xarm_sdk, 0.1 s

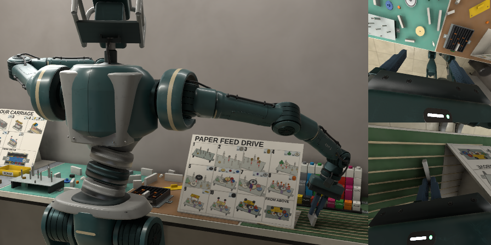R 382 -589 844, -7 32 -94, -21 92 33, 8. L 380 229 1114, -1 0 -100, -1 -100 0, 110. Base. Camera -1216 -680 1408, 93 33 -17, 34 -94 1
right.set_servo_cartesian([381.5, -589.5, 843.6, 160.9, 0.1, -166.9])
right.set_gripper_position(61)
left.set_servo_cartesian([379.9, 228.9, 1113.8, -179.9, 0.3, -0.4])
left.set_gripper_position(850)
base.move(0.0, 0.0, 0.0)

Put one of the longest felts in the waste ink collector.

right.set_servo_cartesian([371.7, -598.2, 878.8, 160.8, 0.1, -167.0])
right.set_gripper_position(0)
left.set_servo_cartesian([379.6, 229.0, 1114.0, -179.9, 0.3, -0.4])
base.move(-0.2, -0.1, 0.0)
